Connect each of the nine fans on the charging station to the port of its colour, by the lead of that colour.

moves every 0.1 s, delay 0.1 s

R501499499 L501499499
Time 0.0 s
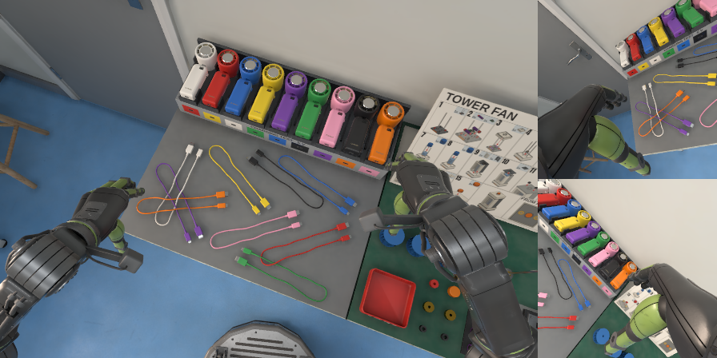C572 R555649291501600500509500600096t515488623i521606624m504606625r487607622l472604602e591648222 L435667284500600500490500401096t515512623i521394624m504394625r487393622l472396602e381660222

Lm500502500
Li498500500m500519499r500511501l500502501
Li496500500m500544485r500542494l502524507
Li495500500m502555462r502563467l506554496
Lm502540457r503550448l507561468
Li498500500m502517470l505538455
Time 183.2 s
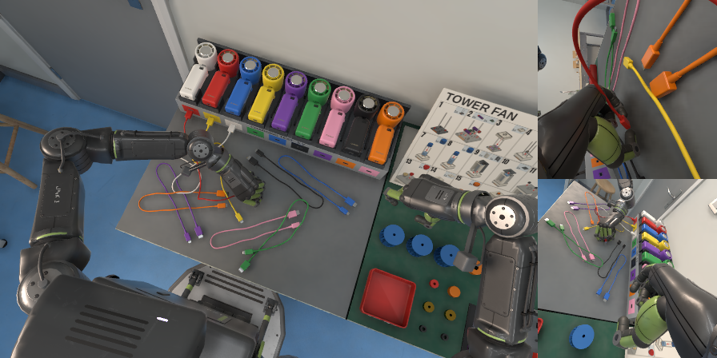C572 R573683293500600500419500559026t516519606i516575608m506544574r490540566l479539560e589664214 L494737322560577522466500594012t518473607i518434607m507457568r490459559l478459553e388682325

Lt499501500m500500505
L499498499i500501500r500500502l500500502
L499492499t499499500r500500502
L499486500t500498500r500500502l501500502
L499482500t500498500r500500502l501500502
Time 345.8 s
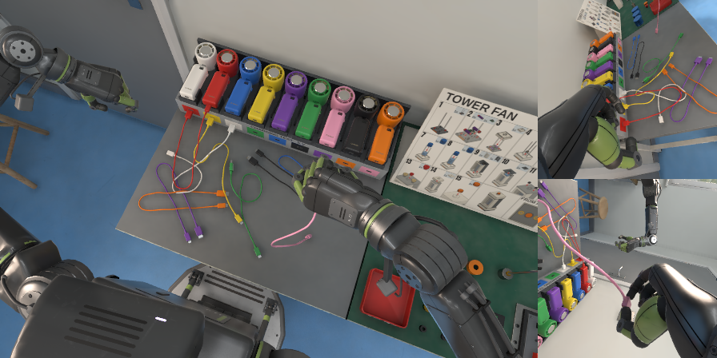C572 R520631298500552586400500501005t517533606i518561608m507545563r490543556l478542551e584639207 L413682352500600500400500507026t516481606i516425607m506456574r490460566l479461559e345652300

R482457477506496500500e494485497
R482458477505496500500e493483500
R482459477505497500500e495486505
R484463479505497500500e495488507
R488471484504497500500e496490507
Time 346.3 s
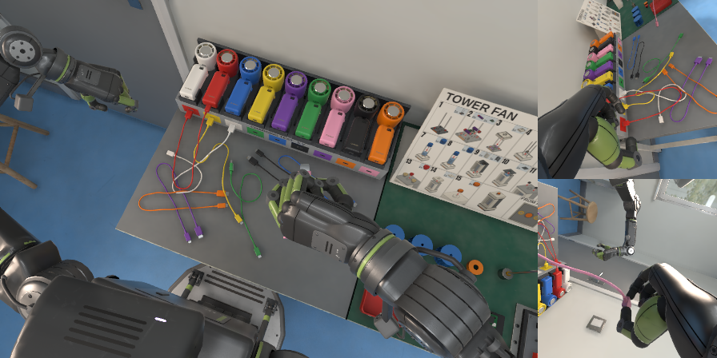C572 R510608286495542590400500494005t517533606i518561608m507545563r490543556l478542551e581631208 L413682352501600500400501507026t516481606i516425607m506456574r490460566l479461559e345652300

R492480489e497493507
R497491495501499501500
R500498499
hold
hold
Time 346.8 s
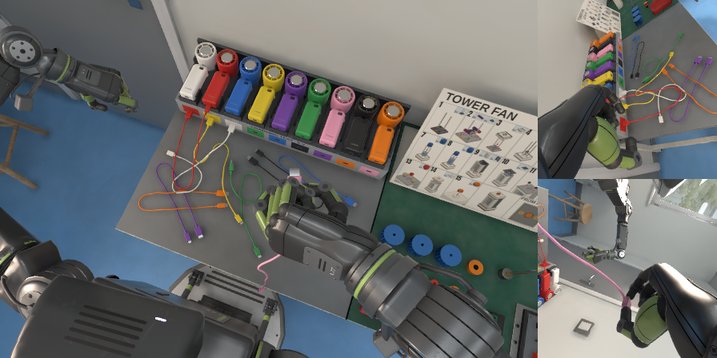C572 R508603284493541591400500492005t517533606i518561608m507545563r490543556l478542551e580630210 L413682352501600500400501507026t516481606i516425607m506456574r490460566l479461559e345653300

hold
hold
hold
hold
R500499499
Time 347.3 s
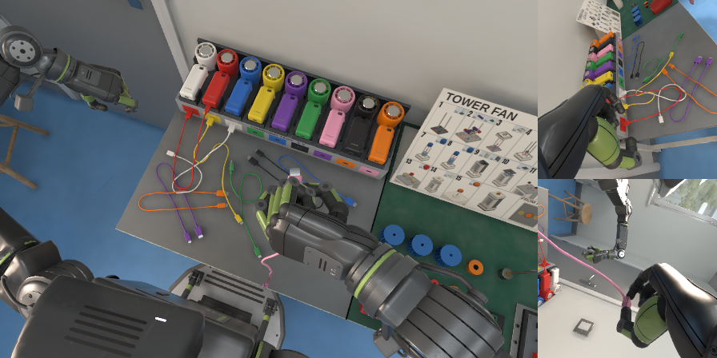C572 R508603284493541591400500492005t517533606i518561608m507545563r490543556l478542551e581630210 L413682352501600500400501507026t516481606i516425607m506456574r490460566l479461559e345652300

hold
hold
hold
hold
hold
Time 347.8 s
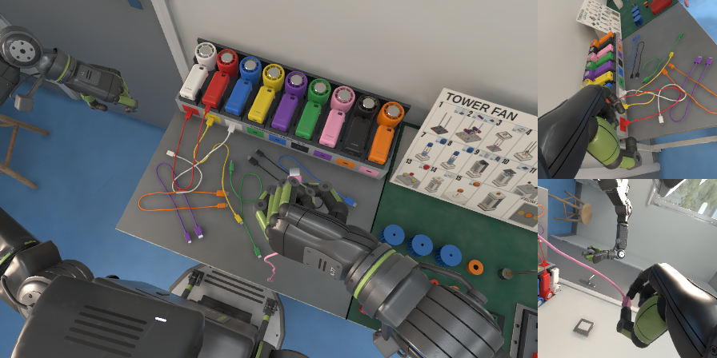C572 R508603284493540591400500492005t517533606i518561608m507545563r490543556l478542551e580630210 L413682352501600500400501507026t516481606i516425607m506456574r490460566l479461559e345652300

hold
hold
hold
hold
hold
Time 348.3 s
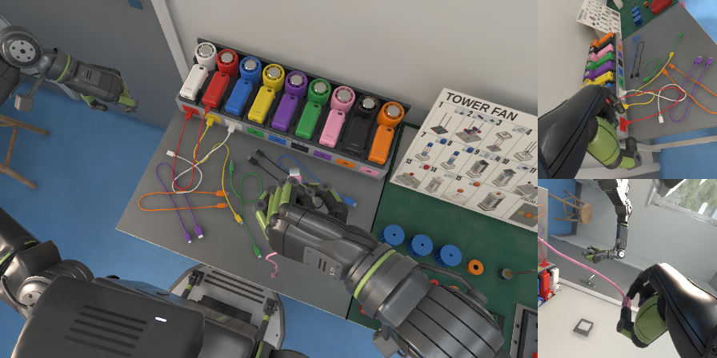C572 R508603284493540591400500492005t517533606i518561608m507545563r490543556l478542551e580630210 L413682352501600500400501507026t516481606i516425607m506456574r490460566l479461559e345652300

hold
hold
hold
hold
hold
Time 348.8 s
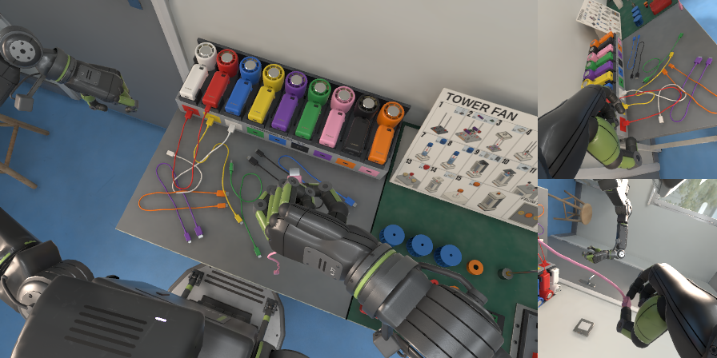C572 R508603284493541591400500492005t517533606i518561608m507545563r490543556l478542551e580630210 L413682352501600500400501507026t516481606i516425607m506456574r490460566l479461559e345653300

hold
hold
hold
hold
hold
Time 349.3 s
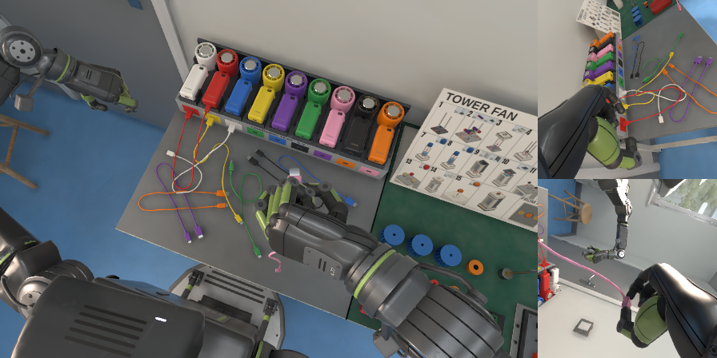C572 R508603284493541591400500492005t517533606i518561608m507545563r490543556l478542551e580630210 L413682352501600500400501507026t516481606i516425607m506456574r490460566l479461559e345653300

hold
hold
hold
hold
hold
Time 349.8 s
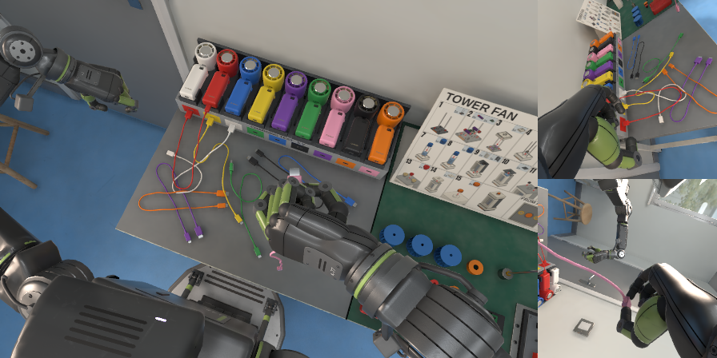C572 R508603284493541591400500492005t517533606i518561608m507545563r490543556l478542551e580630210 L413682352501600500400501507026t516481606i516425607m506456574r490460566l479461559e345653300

hold
hold
hold
hold
hold
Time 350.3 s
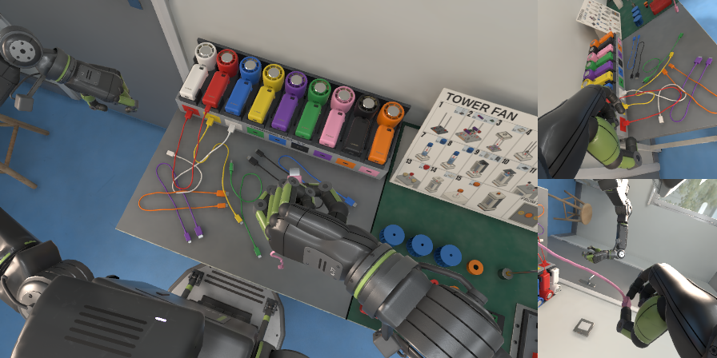C572 R508603284493541591400500492005t517533606i518561608m507545563r490543556l478542551e580630210 L413682352501600500400501507026t516481606i516425607m506456574r490460566l479461559e345653300

hold
hold
hold
hold
hold
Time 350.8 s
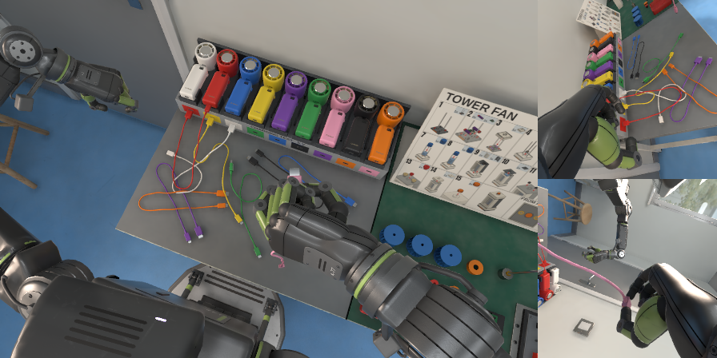C572 R508603284493541591400500492005t517533606i518561608m507545563r490543556l478542551e580630210 L413682352501600500400501507026t516481606i516425607m506456574r490460566l479461559e345653300

hold
hold
hold
hold
hold
R495508499
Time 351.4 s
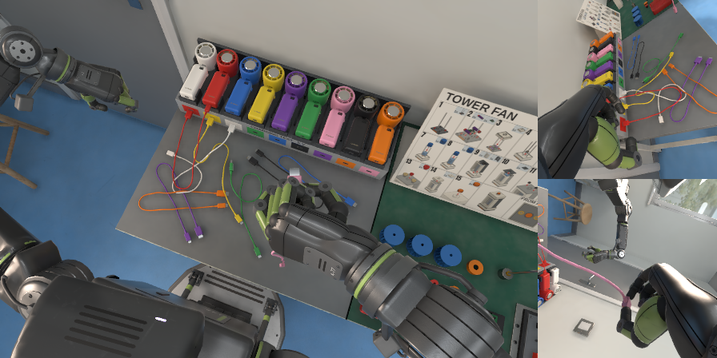C572 R508603284493541591400500492005t517533606i518561608m507545563r490543556l478542551e580630210 L413682352501600500400501507026t516481606i516425607m506456574r490460566l479461559e345653300

R489517500
R487521500
R489522500
R502526500498501500500
R516531499497503500500
